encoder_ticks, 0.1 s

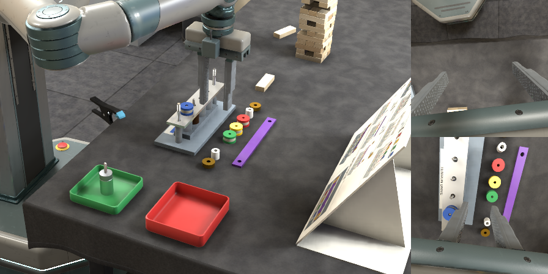R joints 92 45 -85 101 -87 96 -28, 616 -258 101, 0 0 -100, 100 -9 0, 45. L joints 96 38 -79 128 -77 98 -89, 455 147 151, 0 0 -100, 0 100 0, 128. Torso joints 534. Camera 1017 -1491 843, -27 79 -54, 94 34 2
3098,2557,1080,3193,1053,3139,1724,45,3146,2483,1144,3500,1171,3167,1033,128,534

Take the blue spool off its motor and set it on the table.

3111,2612,1095,3291,1082,3158,1770,45,3146,2483,1144,3499,1171,3167,1033,128,534
